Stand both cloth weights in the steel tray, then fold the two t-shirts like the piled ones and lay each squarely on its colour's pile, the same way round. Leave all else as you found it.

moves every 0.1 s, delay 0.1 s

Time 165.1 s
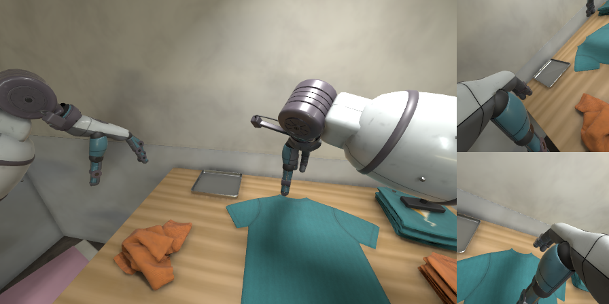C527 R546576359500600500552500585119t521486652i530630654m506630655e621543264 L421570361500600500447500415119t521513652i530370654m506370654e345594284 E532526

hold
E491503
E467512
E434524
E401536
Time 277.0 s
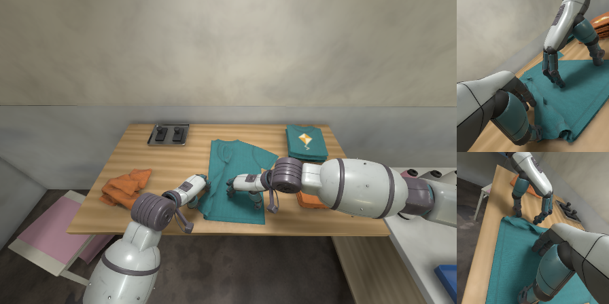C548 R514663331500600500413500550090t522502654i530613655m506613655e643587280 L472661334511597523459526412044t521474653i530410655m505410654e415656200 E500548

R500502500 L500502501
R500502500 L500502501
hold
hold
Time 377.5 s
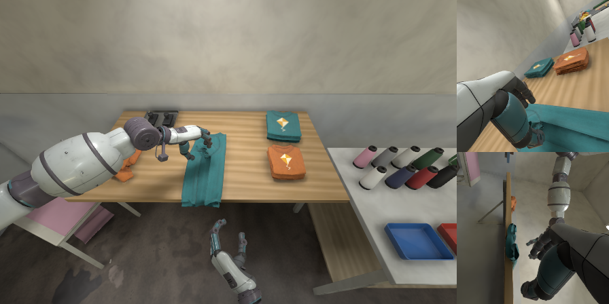C548 R502660299512528595420446525064t521516653i530600655m506600655e625636202 L468638372522595521429530437064t521484653i530400655m506400655e354596266 E500548

R509502496500497516500 L500501484505494495500
R508502497499497517500 L501501483505495495500
R508502497499497516500 L501501483505495496500
R508502497500497516500 L502501483505495496500
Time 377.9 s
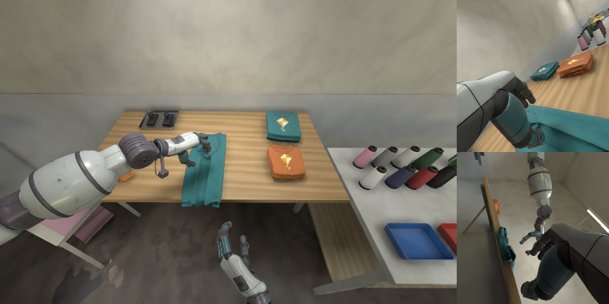C548 R505661297499530595434428523064t521516653i530600655m506600655e630632205 L469638365526592530437540434064t521484653i530400655m506400655e352601256 E500548

R508503496500496516500 L502501483505495495500
R508504497500496517500 L502501483506494495500
R508504497499497517500 L502501482506494496500
R509504497499497516500 L503501482505495496500
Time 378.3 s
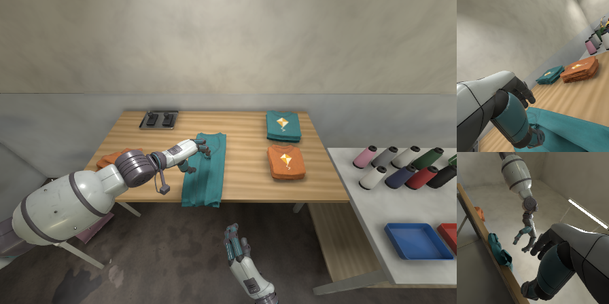C548 R508663295486529595453414520064t521516653i530600655m506600655e633629208 L470638358530587539445549432064t521484653i530400655m506400655e353610242 E500548

R509503498500497516500 L503501482505495496500
R508504498500497516500 L503502482505494496500
R507504497499497516500 L504502482506494496500
R507504497499498515500 L504501484505495496500
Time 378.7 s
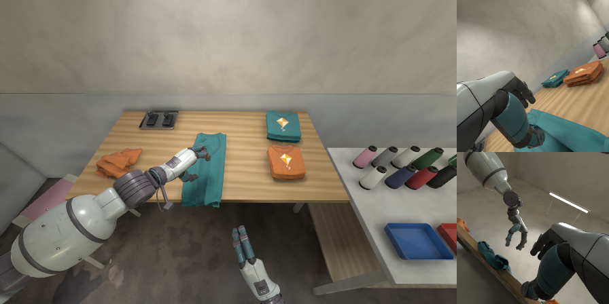C548 R511664294474526593474405519064t521516653i530600655m506600655e634629211 L471638351531582548454558432064t521484653i530400655m506400655e359621227 E500548

R506503498500498513500 L503501486504496497500
R505503499500498510500 L502501489503496498500
R504502500500499507500 L501501492503497498500
R502502500 L501501496
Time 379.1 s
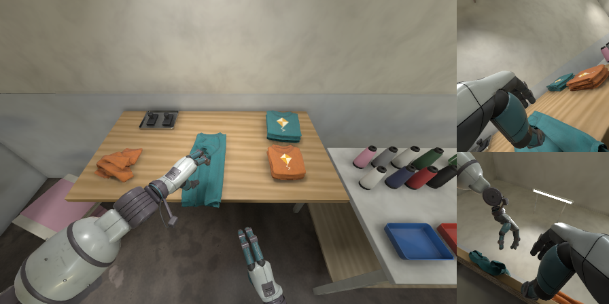C548 R514665293467521592491402519064t521516653i530600655m506600655e634629212 L473639345532577555461563433064t521484653i530400655m506400655e366629216 E500548

hold
hold
R500500500
hold
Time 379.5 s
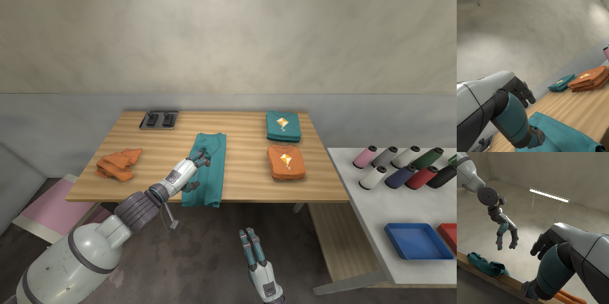C548 R514665293466520592493402519064t521516653i530600655m506600655e634630212 L473639345532576556461564434064t521484653i530400655m506400655e366629215 E500548

B502504500
B505511500
B508518500
B510524500
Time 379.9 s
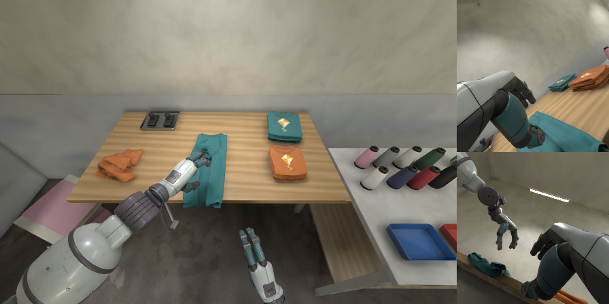C548 R513665293466520592493402519064t521516653i530600655m506600655e633630212 L472638345532577556461564434064t521484653i530400655m506400655e366630215 E500548

B512529499
L499500500 B514532499
B515533500
B514531500
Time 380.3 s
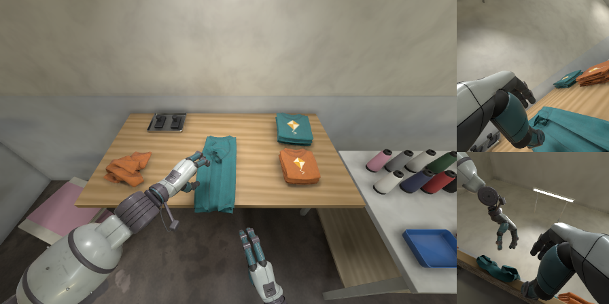C548 R514665293467520592492402519064t521516653i530600655m506600655e633630212 L473639345532576556461564434064t521484653i530400655m506400655e366629216 E500548

B512528500
B510523499
B507516500
B504509500
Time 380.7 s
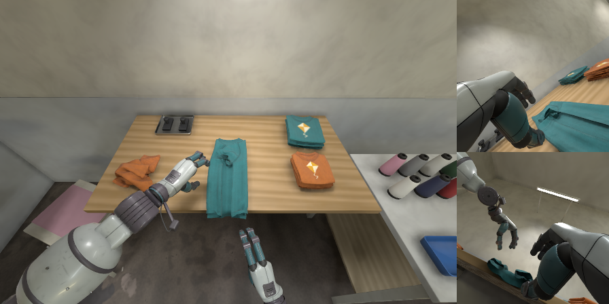C548 R514665293467521592492402519064t521516653i530600655m506600655e635630211 L473639345532576556462564434064t521484653i530400655m506400655e368629215 E500548

hold
hold
hold
hold
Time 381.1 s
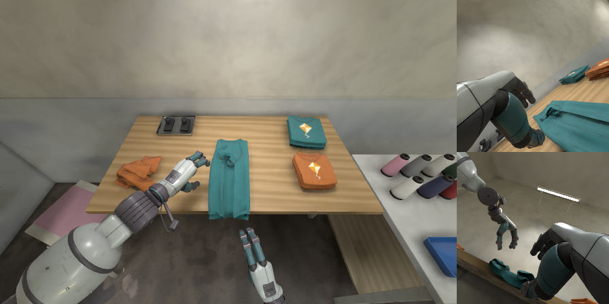C548 R514665293467520592493402519064t521516653i530600655m506600655e633630212 L473639345532576556461564434064t521484653i530400655m506400655e366629216 E500548

hold
R500500501 L499501491502499499500
R501501502 L500501481503499498500
R501501502501500500500 L501503470505498497500
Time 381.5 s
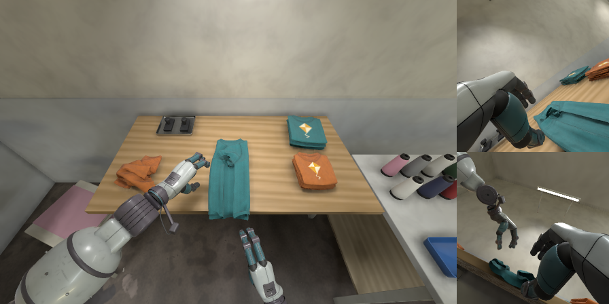C548 R514666294466521592492402519064t521516653i530600655m506600655e634629212 L473639341533575558463566435064t521484653i530400655m506400655e368631209 E500548

R501501503501500501500 L500504464507497497500
R501502504501500501500 L499508462508496496500
R501502505 L500510463508496496500
R500502505501500500500 L501513463509496496500
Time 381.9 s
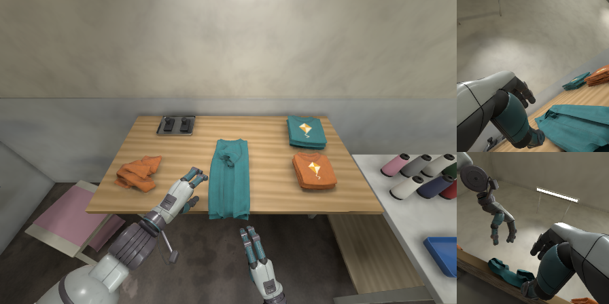C548 R514666296466519592493402518064t521516653i530600655m506600655e633630213 L473641326534566567470575441064t521484653i530400655m506400655e381635181 E500548

R500502506501500501500 L502514463509496495500
R501502506 L503517465511497495500
R501502505 L504520468512497494500
R500502505 L507525471513497494500
